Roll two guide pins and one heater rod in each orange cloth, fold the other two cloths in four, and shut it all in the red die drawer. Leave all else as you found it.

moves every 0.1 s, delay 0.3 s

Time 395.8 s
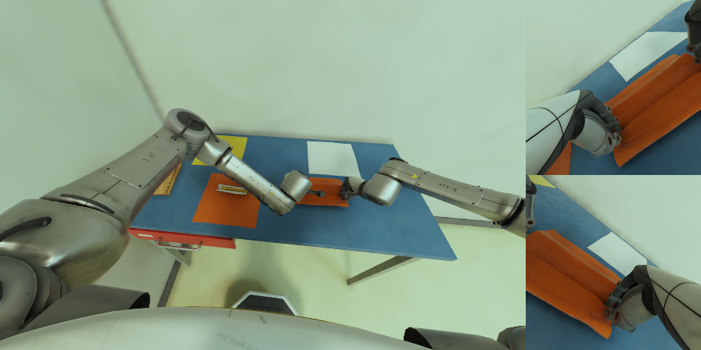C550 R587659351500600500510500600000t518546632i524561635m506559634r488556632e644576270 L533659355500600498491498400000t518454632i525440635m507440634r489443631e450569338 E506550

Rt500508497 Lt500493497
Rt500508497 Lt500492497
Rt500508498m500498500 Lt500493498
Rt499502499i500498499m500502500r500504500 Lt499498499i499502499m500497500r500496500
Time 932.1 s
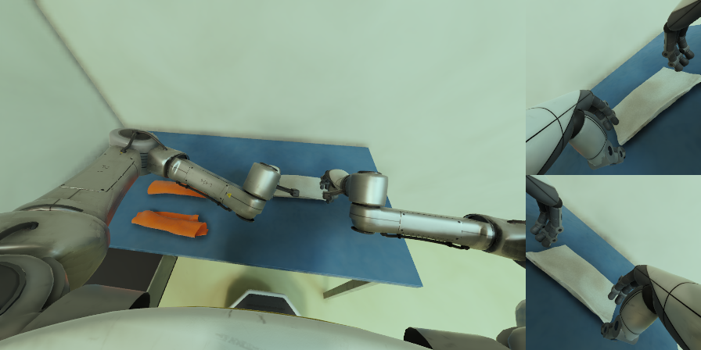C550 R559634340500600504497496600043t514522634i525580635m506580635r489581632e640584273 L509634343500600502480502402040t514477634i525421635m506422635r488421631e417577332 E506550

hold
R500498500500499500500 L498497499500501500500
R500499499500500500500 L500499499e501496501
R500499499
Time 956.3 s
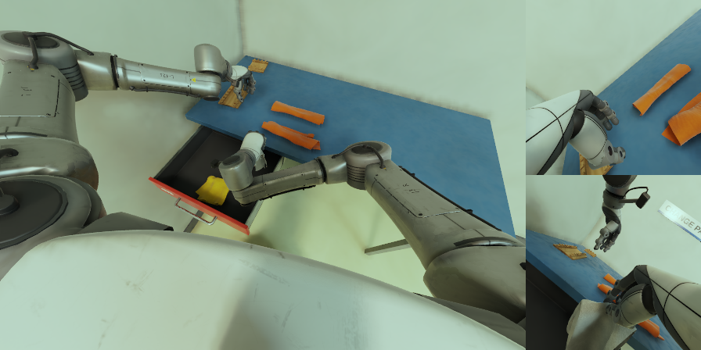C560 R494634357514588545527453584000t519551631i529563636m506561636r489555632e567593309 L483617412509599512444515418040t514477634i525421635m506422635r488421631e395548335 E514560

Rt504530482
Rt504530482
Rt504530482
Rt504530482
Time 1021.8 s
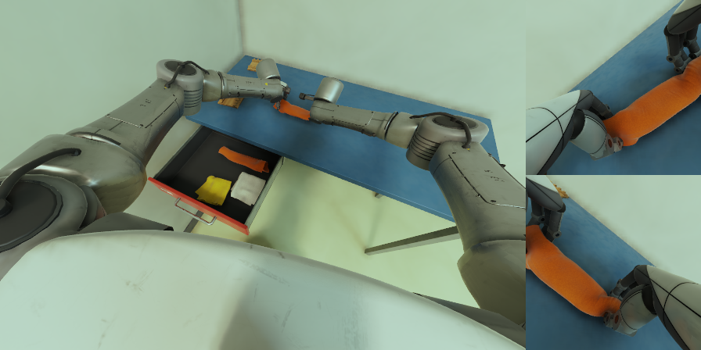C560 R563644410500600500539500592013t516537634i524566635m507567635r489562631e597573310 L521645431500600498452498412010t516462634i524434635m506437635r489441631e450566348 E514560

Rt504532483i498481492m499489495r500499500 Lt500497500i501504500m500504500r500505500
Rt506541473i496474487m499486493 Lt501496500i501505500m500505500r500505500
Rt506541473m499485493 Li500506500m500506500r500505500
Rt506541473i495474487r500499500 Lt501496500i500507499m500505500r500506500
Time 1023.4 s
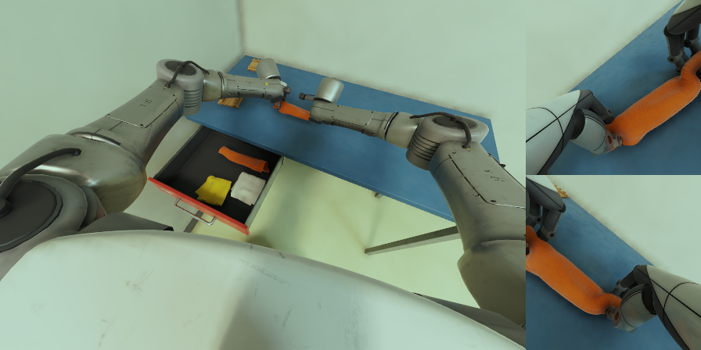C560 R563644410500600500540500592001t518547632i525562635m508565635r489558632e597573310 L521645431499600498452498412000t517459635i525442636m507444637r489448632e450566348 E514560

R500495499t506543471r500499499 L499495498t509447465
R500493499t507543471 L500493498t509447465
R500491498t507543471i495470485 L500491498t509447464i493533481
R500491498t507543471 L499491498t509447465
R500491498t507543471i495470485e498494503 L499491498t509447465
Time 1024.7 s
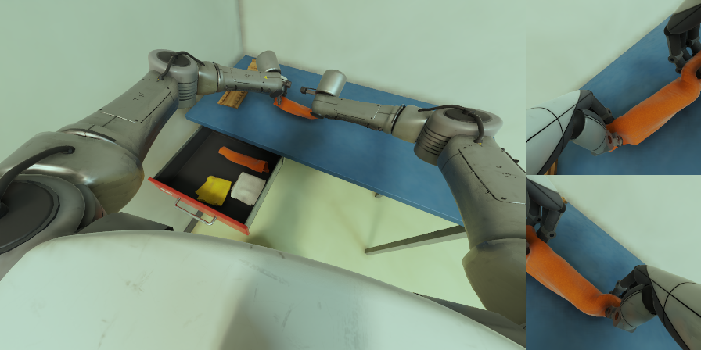C560 R563638410500600500539500592000t518546632i525562635m504563635r489557631e599569310 L521638431499600498452498412000t517459635i525443636m507443637r489448632e448562349 E514560

R500492499t507544470 L499492498t509447465
R500492499t507544470 L500491498t509447465
R500493498t507544470 L500493498t509447465
Rt507544470 Lt509447465
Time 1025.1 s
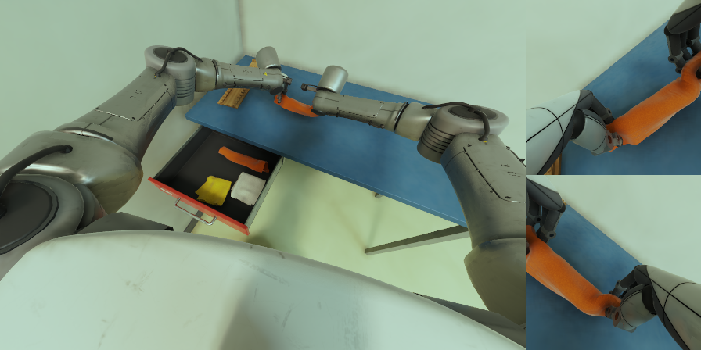C560 R563635410500600500539500592000t518547632i526563635m504563635r489557631e600567310 L521635431499600498452498412000t517459635i525443636m507443637r489448632e447560349 E514560

Rt507544470 Lt509447464
Rt507544470 Lt509447465
Rt507544470 Lt509447465
Rt507544470 Lt509447465
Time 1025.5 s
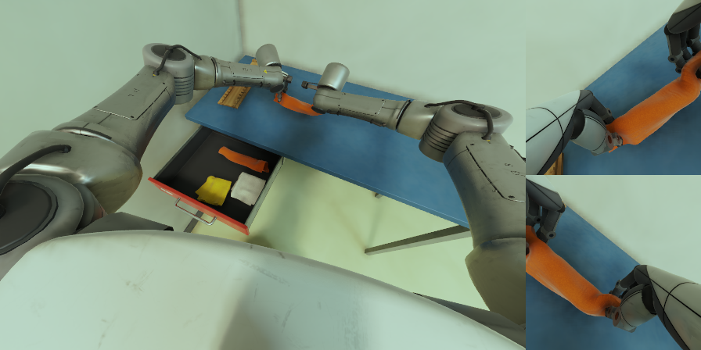C560 R563633410500600500540500592000t518547632i526563635m504563635r489557631e601566310 L521634431499600498452498412000t517459635i525443636m507443637r489448632e446559349 E514560

Rt507544470 Lt509447465
R498498497t507544470 L497497496t509447465
R493497495501499500500t507544470 L493496493t509447465
R487495491t507544470 L486495489501500500500t509447465
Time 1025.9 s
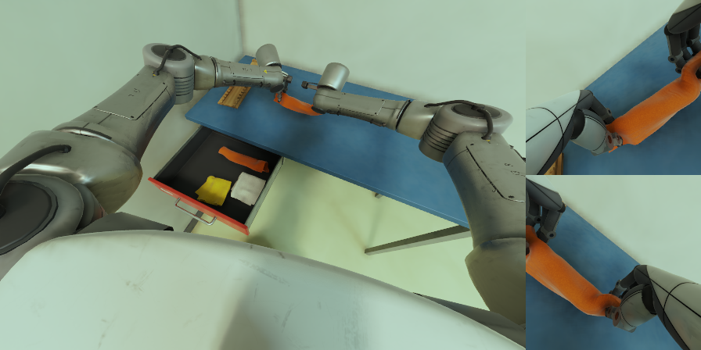C560 R563633410500600500540500592000t518547632i526563635m504563635r489557631e601566310 L521634431499600498452498412000t517459635i525443636m507443637r489448632e446559349 E514560

R479493486501498500500t507544470 L478494485501499499500t509447465
R475493484t507544470 L474494482501499499500t509447464
R476495485500498500500t507544470e494498504 L475495482t509447464
R478496486500498500500t507544470 L477496484500499500500t509447465
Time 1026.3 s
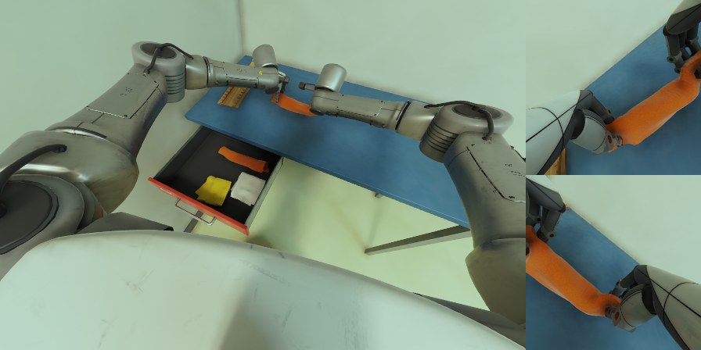C560 R559632407500600501538499592000t518547632i526563635m504563635r489557631e601566310 L517633428499600499452499412000t517459635i525443636m507443637r489448632e441558349 E514560

R479497486t507544470 L478498485t509447465e478496496
R478498485501499500500t507544470 L477498484t509447465e477496495
R477498484501498500500t507544470 L476497484500500499500t509447465e476497494
R476498484500498500500t507544470 L475498483t509447465
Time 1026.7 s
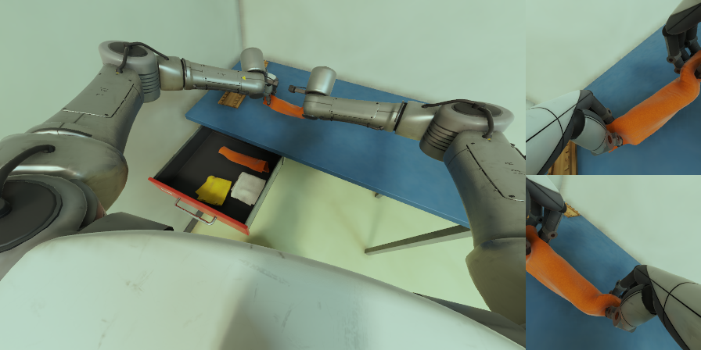C560 R549631402500600502536498593000t518547632i526563635m504563635r489557631e601566311 L507631421500600500454500411000t517459635i525442636m507443637r489448632e427557347 E514560

R475498484500498500500t507544470 L474498482500499500500t509447465
R474498484500498500500t507544470 L474499482t509447465
R474498484500498500500t507544470 L474499483500499500500t509447465
R474498484500497500500t507544470 L474498483t509447465
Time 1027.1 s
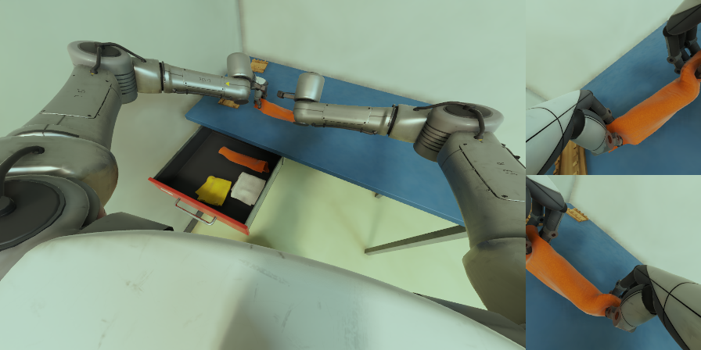C560 R539631396501600503534497594000t518547632i526563635m504563635r489557631e598567311 L496631415501600501454501411000t517459635i525442636m507443637r489448632e414556344 E514560

R474498483t507544470 L473498482t509447465
R474498483500498500500t507544470e486502505 L473498482500499500500t509447465
R475498483500498500500t507544470e486501505 L474498482t509447465
R475499483501498500500t507544470e486503504 L474498482t509447465
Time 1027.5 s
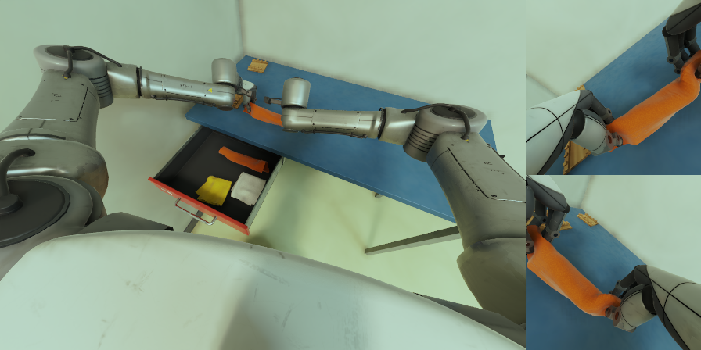C560 R528631389501600503531497595000t518547632i526563635m504563635r489557631e594569313 L485631408501600501455502411000t517459635i525442636m507443637r489448632e402555339 E514560

R475499484501497500500t507544470e485504504 L474499482500499500500t509447465
R474499483t507544470e484503504 L474499482t509447465
R474498483500498500500t507544470 L474499482500499499500t509447465
R474499482500497500500t507544470 L473499482500499499500t509447465
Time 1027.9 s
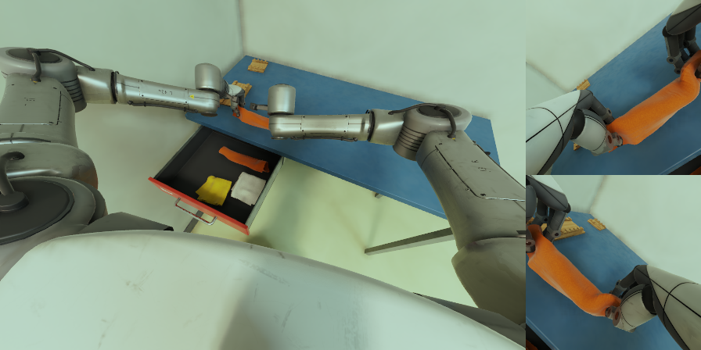C560 R517630383501600504528496596000t518547632i526563635m504563635r489556631e589569314 L473631401501600502456502410000t517459635i525442636m507443637r489448632e391553332 E514560

R474500482501497500500t507544470 L473500481500499500500t509447465e481491483
R474500482501497500500t507544470 L473499481500498500500t509447465
R474500483t507544470 L474500482t509447465
R475500484500498501500t507544470 L475500482500499500500t509447465
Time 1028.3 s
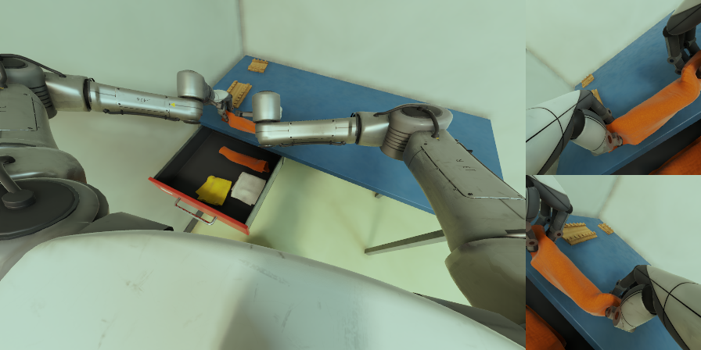C560 R504631375502600505524495597000t518547632i526563635m504563635r489556631e581572316 L460631392502600502458503409000t517459635i525442636m507443637r489448632e379550322 E514560

R476500485500497501500t507544470 L476500483500499500500t509447465
R478501486t507544470e482501502 L477501485500498500500t509447465
R480502488501498500500t507544470 L479502487t509447465
R480504489501498500500t507544470 L479505488500499500500t509447465
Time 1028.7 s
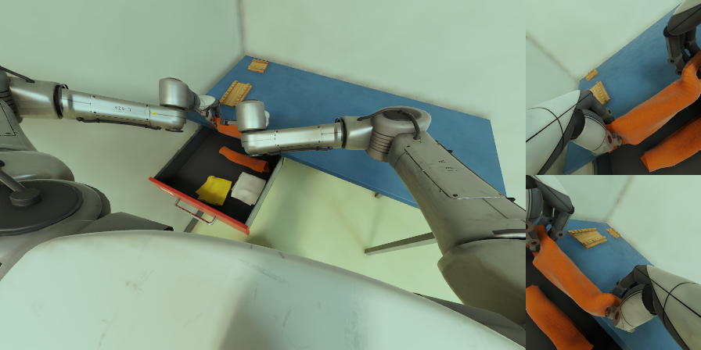C560 R494631369501600505521495598000t518547632i526563635m504563635r489556631e575573317 L450631386502600503460503409000t517459635i525442636m507443637r489448632e373548315 E514560

R481510490500498500500t507544470 L480510488500498500500t509447465
R482515490500498500500t507544470 L481515489500498500500t509447465
R483518491t507544470 L483518490500498500500t509447465
R485519493500498501500t507544470 L485520492t509447465
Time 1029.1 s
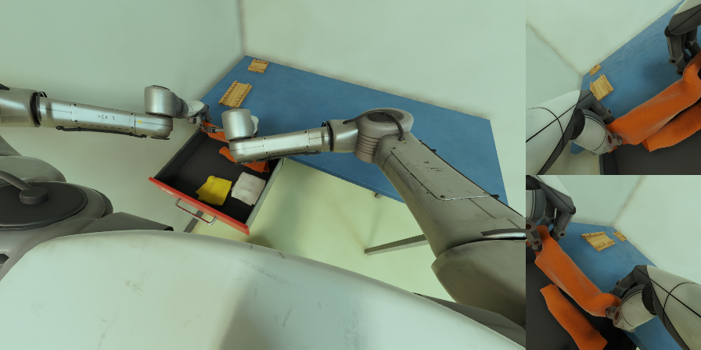C560 R485633365501600505518494598000t518547632i526563635m504563635r489556631e568575317 L441634381502600503462504408000t517459635i525443636m507443637r489448632e367546308 E514560

R489520495t507544470e487509497 L488520494t509447465
R491521495t507544470 L490521495t509447465
R492521496501499500500t507544470 L492521496t509447465
R493521497500498500500t507544470 L493521497t509447465
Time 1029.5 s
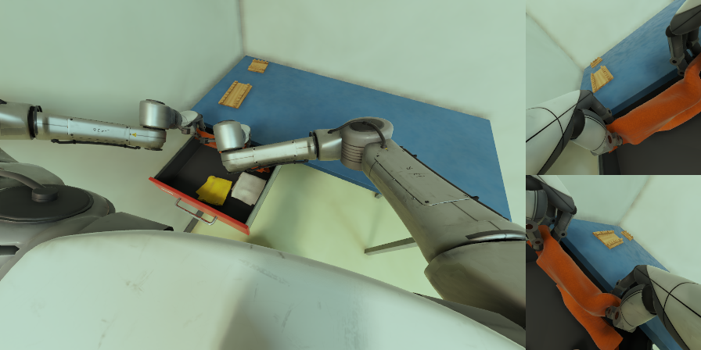C560 R478642362501600505516495599000t518547632i526563635m504563635r489556631e561580316 L434642378502600503464503407000t517459635i525443636m507443637r489448632e364549304 E514560

R495521498t507544470 L495521498t509447465
R496520497t507544470 L496520498t509447465e503515502
R498517497t507544470 L498517498t509447465e503513502
R499515498t507544470 L500515498t509447465e503515501
